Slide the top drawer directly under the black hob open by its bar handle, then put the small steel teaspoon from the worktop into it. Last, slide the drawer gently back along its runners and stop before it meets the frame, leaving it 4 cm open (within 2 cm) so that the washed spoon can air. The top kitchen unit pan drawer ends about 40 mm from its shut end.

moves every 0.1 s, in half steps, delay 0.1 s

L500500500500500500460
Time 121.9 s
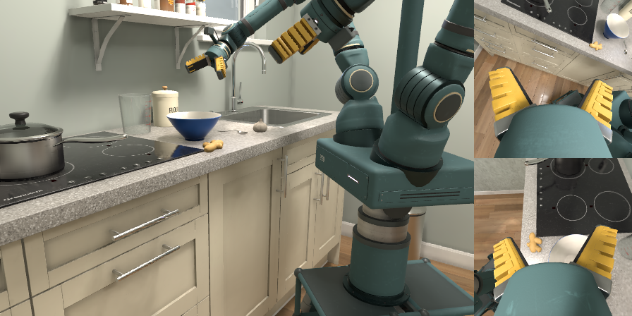C514 R469510558450560437417487554087e566437588 L520497425434563541543487589087e622434439

L496506501503498499460
L491514503507498498460
L480528508511494497500
L469540511518490495500
L459554516523488493460
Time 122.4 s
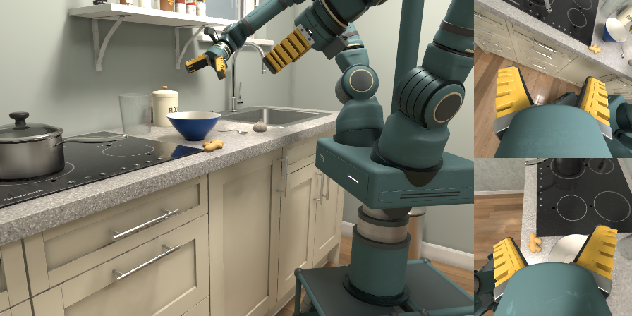C514 R469510558450560437417487554087e566437588 L517501426434562543540480590067e619434438

L450566518528486492482
L445574520530482491500
L445574520530480491500
L447574521528480490500
L446576523526480490500
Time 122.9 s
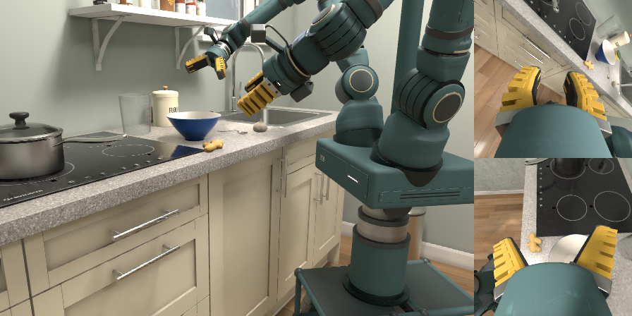C514 R469510558450560437417487554087e566437588 L502521432432555549522452585038e594437429

L444576524527478488500
L444576524527476488500
L445576526526476490500
L445578526524476491500
L443582528524476491500
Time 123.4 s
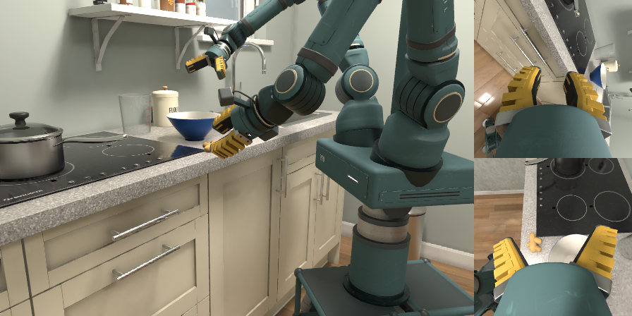C514 R469510558450560437417487554087e566437588 L487542439428550547499431573038e569447424

L443584528524474491500
L442584530524474491500
L443584532523472493500
L445582533521472494500
L447582533520470496500
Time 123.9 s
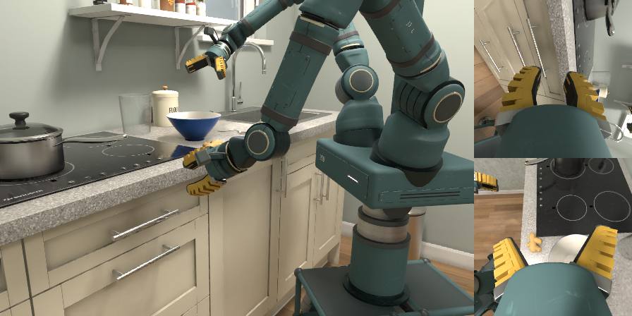C514 R469510558450560437417487554087e566437588 L472565447421547539477418553038e546465423

L447582533520468498500
L450578532517468499500
L456572532513470498500e438568541
L462562528511472499500e449558542
L470546522508476501500
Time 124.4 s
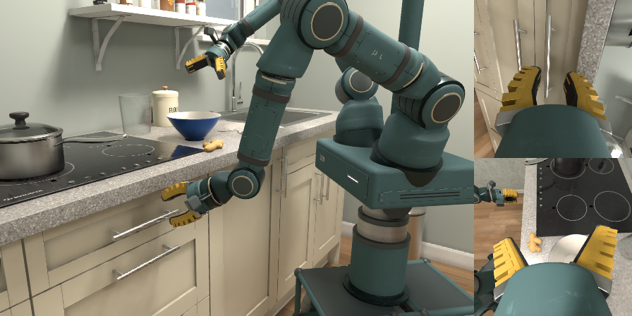C514 R469510558450560437417487554087e566437588 L460584454414545525464413534038e532481429

L481528513504484501500
L491512508502492501500
L497504503
hold
hold
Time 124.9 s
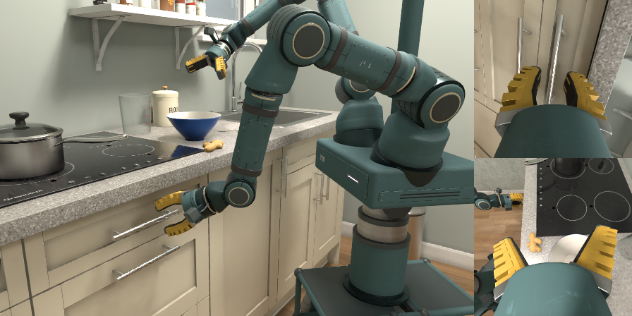C514 R469510558450560437417487554087e566437588 L457589457412544517461412527038e526489434

L492502499500500500495
L483506501
L472512503
L461516504
L455520504
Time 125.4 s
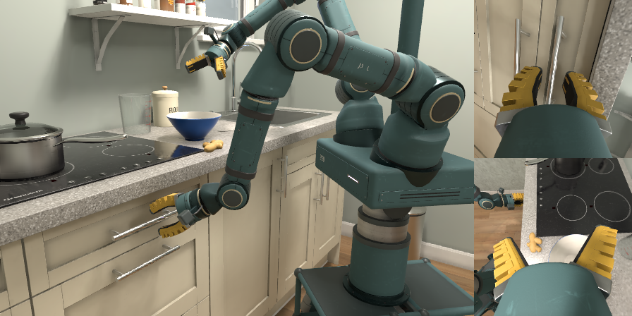C514 R469510558450560437417487554087e566437588 L451592457412544517461412527034e524493435

L457518503500498500500
L465516504
L475512505
L484508503
L491504501
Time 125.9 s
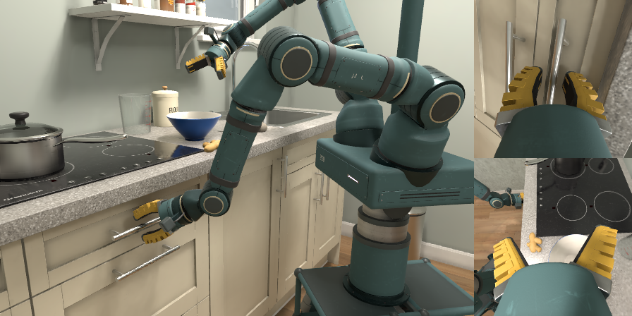C514 R469510558450560437417487554087e566437588 L443595458412544517461412527034e522498437

L496502501
hold
L500500500
L500498500500500500466
hold
L500500500
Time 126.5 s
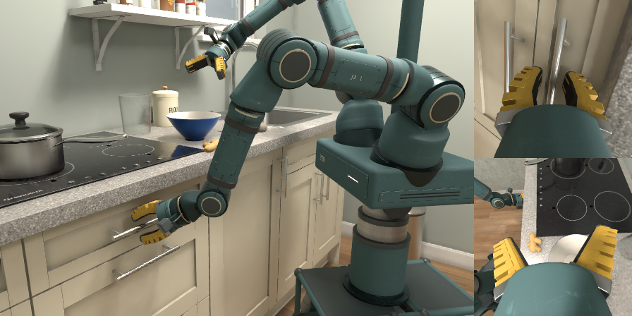C514 R469510558450560437417487554087e566437588 L442596458412544517461412527034e521499438

hold
hold
hold
hold
L501502498
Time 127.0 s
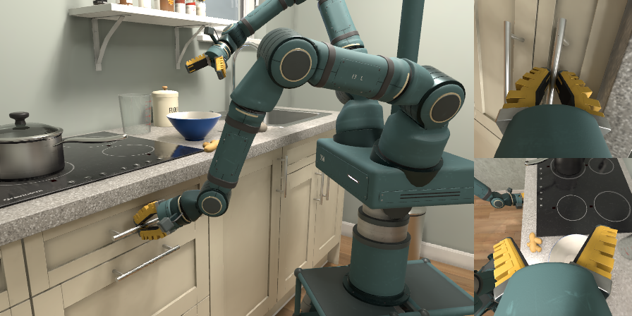C514 R469510558450560437417487554087e566437588 L442595458412544517461412527009e521499438

L506502494
L517502487
L531504474
L553504460
L575504442
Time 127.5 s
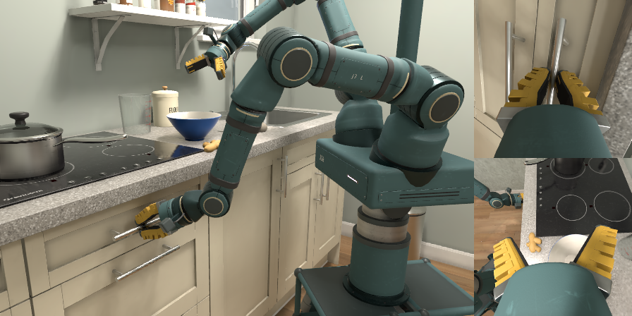C514 R468510558450560437417488554087e566437588 L444595457411543517462411527008e523498435

L591506433
L589506432e527482454
L584506437
L585506437
L589506434
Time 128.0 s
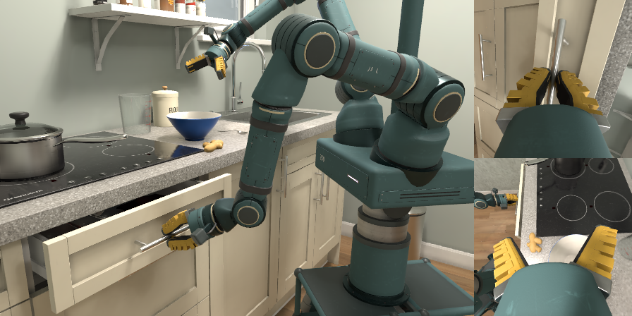C514 R469510558450560437417487554087e566437588 L466595442411543517462411527008e531492422

L589506434
L585506437
L580506442
L569506449
L558506458
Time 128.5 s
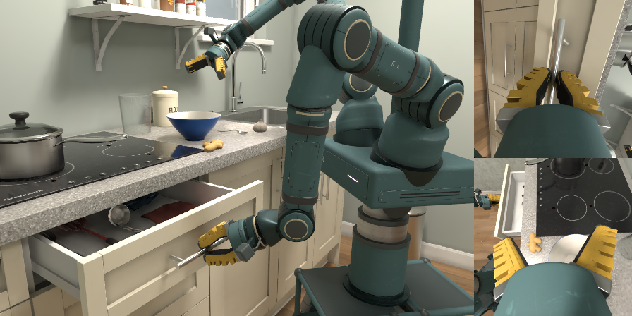C514 R469510558450560437417487554087e566437588 L485595428411543517462411527008e539490412

L541506469
L527506481e506502494
L514506490
hold
L506506496
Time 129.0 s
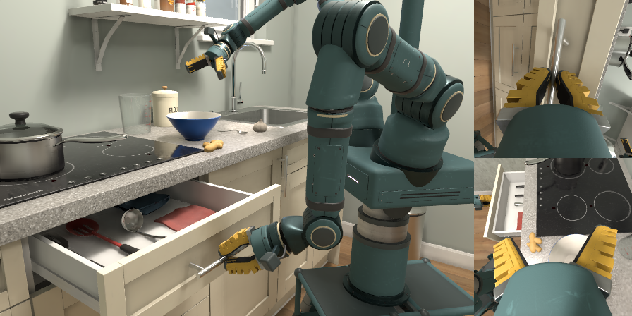C514 R469510558450560437417487554087e566437588 L494595422411543517462411527008e543490408

hold
R500500500500500500460
R503504505501504498460
R505508510499510496460
R511514518500518494500
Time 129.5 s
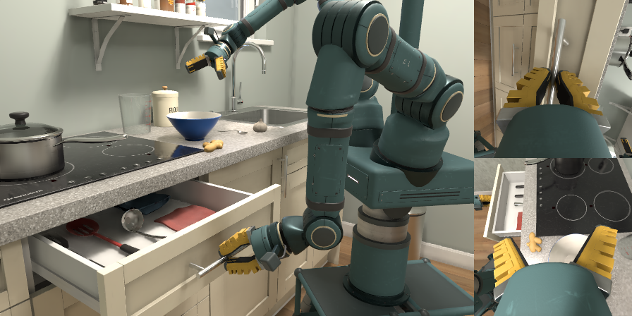C514 R469510559450560438417488555087e566437588 L494595422411543517462411527008e543490408

R515520526501524492460
R519524531499530489472
R522528536500534487500
R523532539500536487500
R523530539500538487500
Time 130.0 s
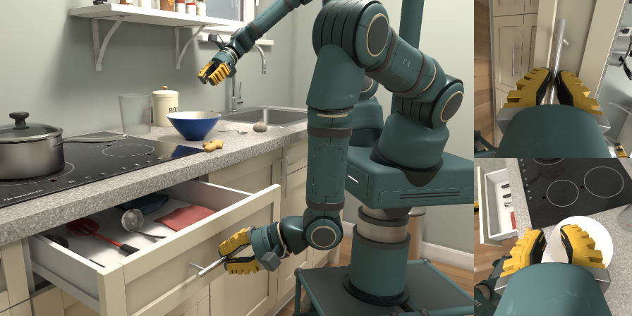C514 R474516566442565450432495573025e571436588 L495595422411543517462411527008e543490408

R523530539500538487500
R525530540500536487500
R527532540500538487500
R527532540499538489500
R525532540499538489500
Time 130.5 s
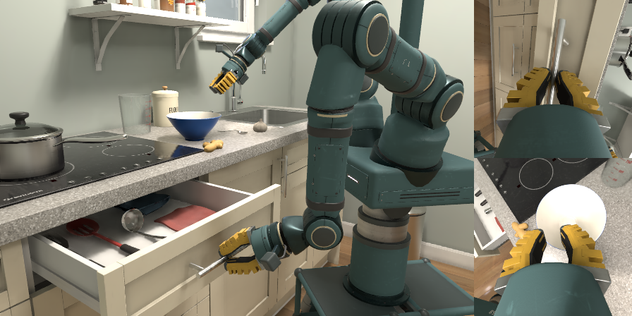C514 R480524577436571471461502592025e576435589 L495595422411543517462411527008e543490408

R525532540499538489500
R526532538499538489500
R526532536501538490500
R526534536501538490500
R526534536501538490500
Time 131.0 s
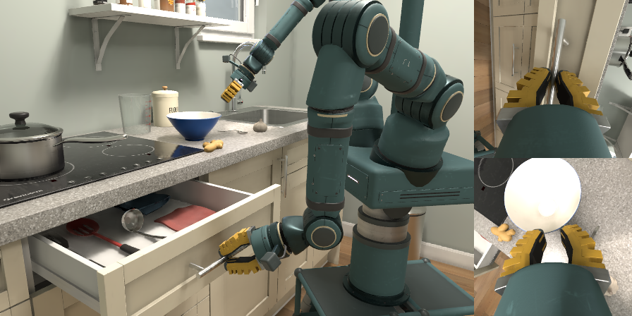C514 R487532588437577494495505600025e578435589 L495595422411543517462411527008e543490408

R526536538501538490500
R522536535501538492500
R521538534501538492500
R519536531501538490500
R517532526502534492500
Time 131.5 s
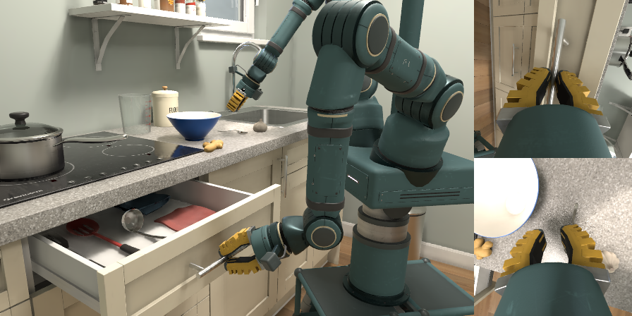C514 R494543598446583516534503594025e572436590 L495595422411543517462411527008e543490408

R514530521502530494500
R510522516502522494500
R505512510501512496500
R503506503501506498500
R502502501
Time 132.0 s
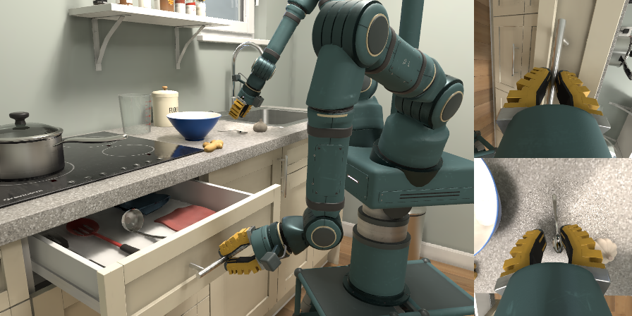C514 R497549603455585528552500585025e567438590 L495595422411543517462411527008e543490408

hold
hold
R497506501
R496516505
R493530508500502500500
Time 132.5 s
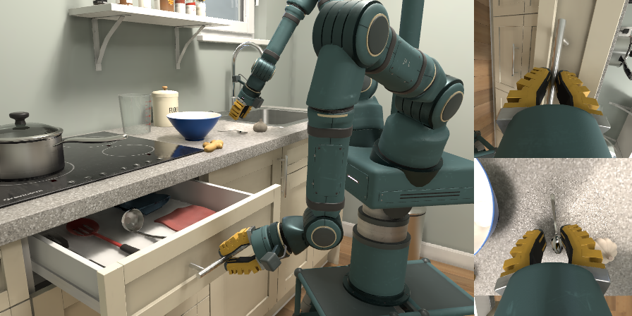C514 R497550603455585528553500585025e567438590 L495595421411543517462411527008e543490408

R490538511500504500500
R489546513
R490544511500502500500
R493538508
R494526506
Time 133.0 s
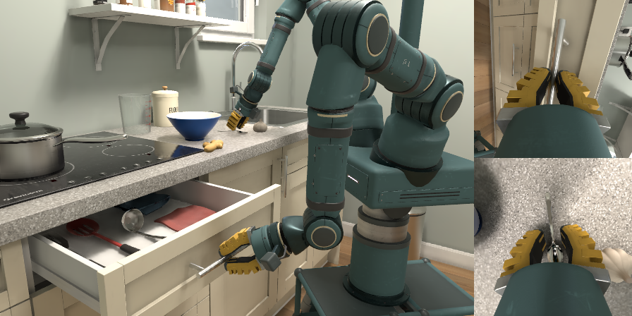C514 R494561607456585529555500584025e554444594 L495595421411543517462411527008e543490407

R495516503
R497508501
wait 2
R500502500500500500490
R500502500500500500490
R500502500500500500490
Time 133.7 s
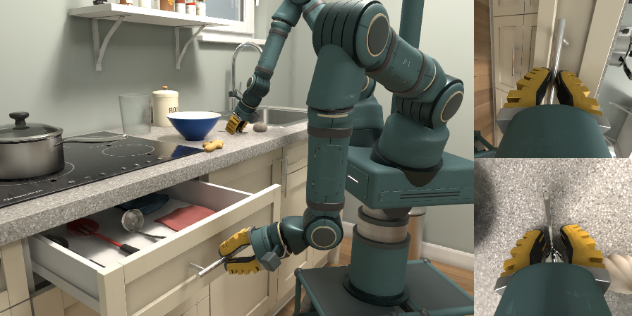C514 R494563607456585529555500584025e552446595 L495595421411543517462411527008e543490408

R500502500500500500490
R500504500500500500491
R500504500500500500492
R501504498500500500491
hold
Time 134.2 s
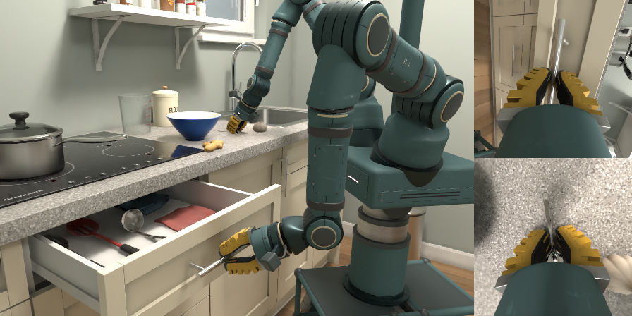C514 R494563608455585529555500584006e552446595 L495595421411543517462411527008e543490408

hold
R501498498
R501490496
R506476496
R508464494
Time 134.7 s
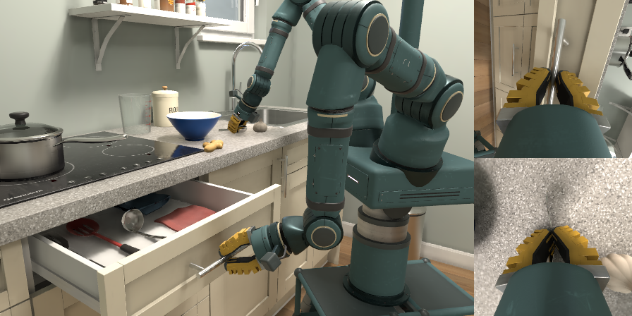C514 R494563607455585529555500584000e553445594 L495595421411543517462411527008e543490407

R511456493
R511456491
R509466492
R506478496
hold
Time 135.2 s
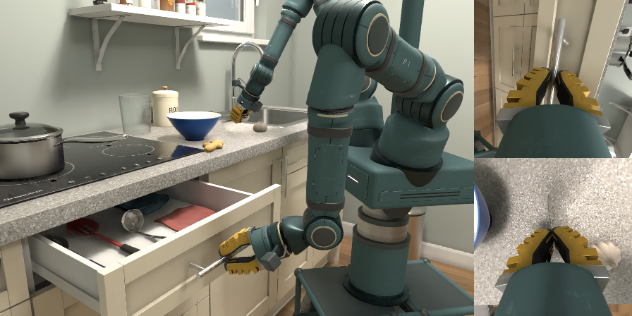C514 R497552605455585529555500584000e564439591 L495595421411543517462411527008e543490408

hold
hold
R502500486498500499500
R503500470494498498500
R506502447488494498500
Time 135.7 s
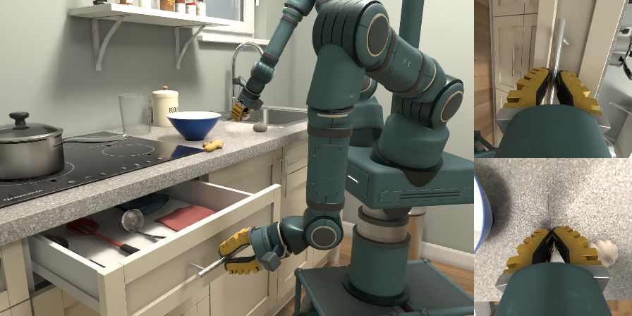C514 R497551604456585528555501584000e564439591 L495595421411543517462411527008e543490407

R509506425484490497500
R514508406480484496500
R514506393478480495500
R509502387480478496500
R504498390484476499500
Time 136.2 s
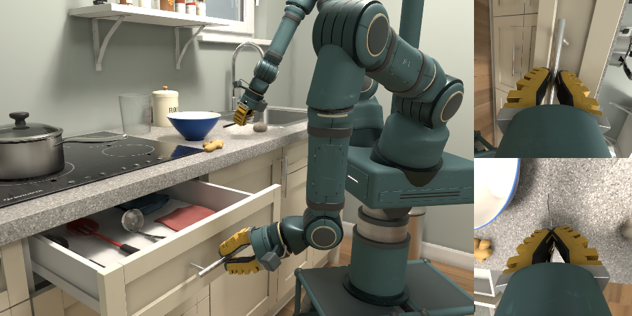C514 R500553583456589510545512588000e565438588 L495595421411543517462411527008e543490407

R496490389487472502500
R490482388492468506500
R482478393496466507500
R477476396497464510500
R473480395499464510500
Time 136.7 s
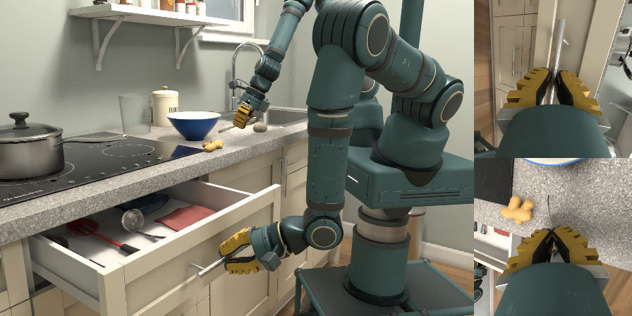C514 R497549551454588488517522596000e561437583 L495595421411543517462411527008e543490408

R474488397503464511500
R474498397505462510500
R478506400506462508500
R482516400504462508500
R484526400504462508500e438526453
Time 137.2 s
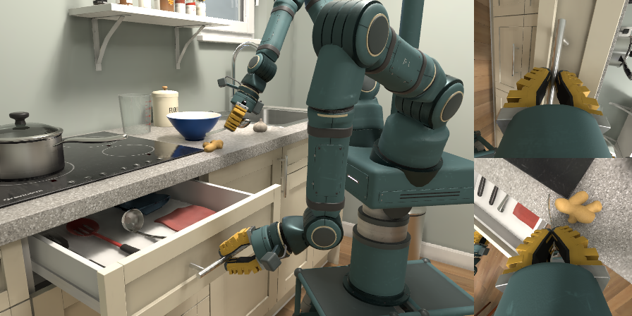C514 R491548526453585476485519597000e550440576 L495595421411543517462411527008e543490407

R484534400506462506500e434530445
R488538401506464506500e436536444
R490542400506462506500e434542443
R490546400506462508500e439546441
R490548400506462508500e442550437
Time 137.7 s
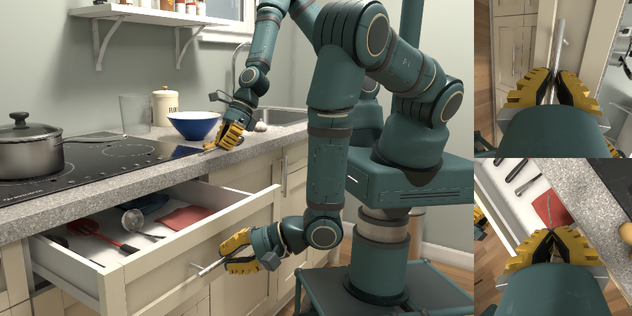C514 R488557500458584465451512586000e533448561 L495595421411543517462411527008e543490407

R493550403506464508500e449554437
R495552404503464509500e453558437
R495552410501466509500e458558442
R496548427502474507500e465554453
R497544444502480507500e471550465
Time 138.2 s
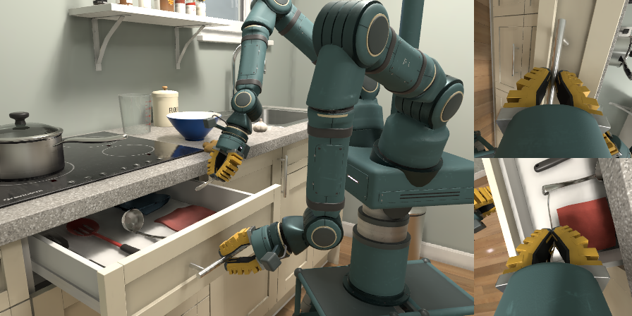C514 R486571474465583456425503566000e520463543 L495595421411543517462411527008e543490408

R497532470501488504500e480536483
R498520487499494502500e487522494
R499510497
R500504500
hold
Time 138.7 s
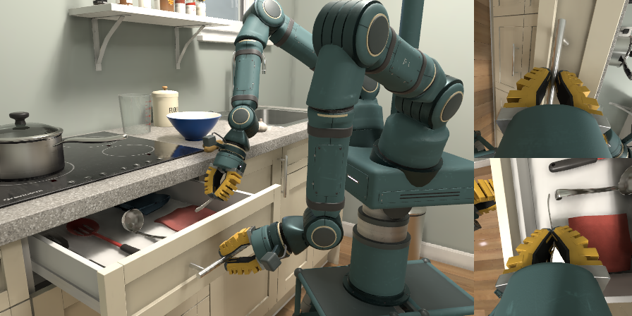C514 R486578466467582453418500557000e515471538 L495595421411543517462411527008e543490407

hold
R500508500
R500518500
R500534500
R501546498
R501558498
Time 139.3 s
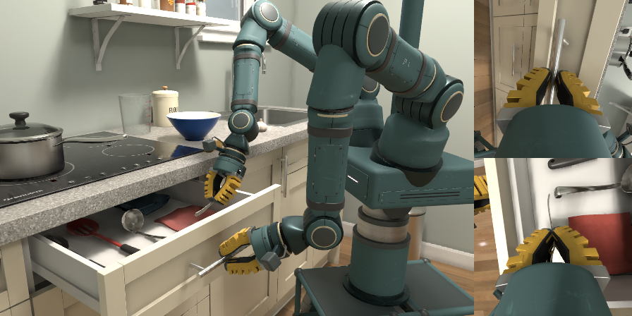C514 R486582466467582453418500557000e513475538 L495595421411543517462411527008e543490407

R500562500
R500556500
R500550500
R500536500
R500524500
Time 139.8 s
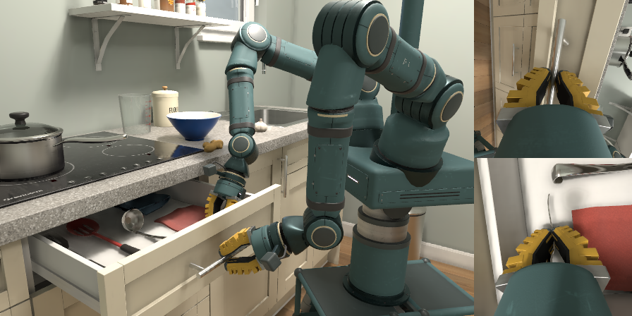C514 R486598466467582453418500557000e505491539 L495595421411543517462411527008e543490408

R500514500
R498508499
hold
hold
hold
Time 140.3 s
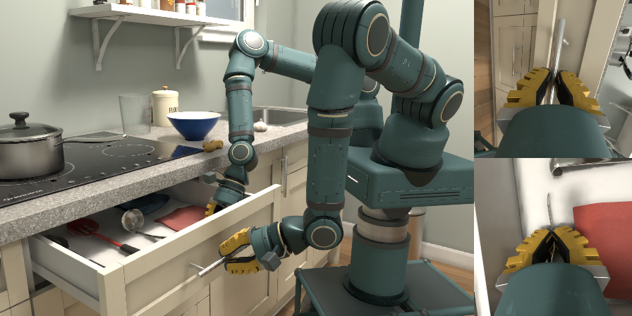C514 R485601466467582453418500557000e505493539 L495595421411543517462411527008e543490407

R500500500500500500518
hold
hold
R501498498
hold
R500498500
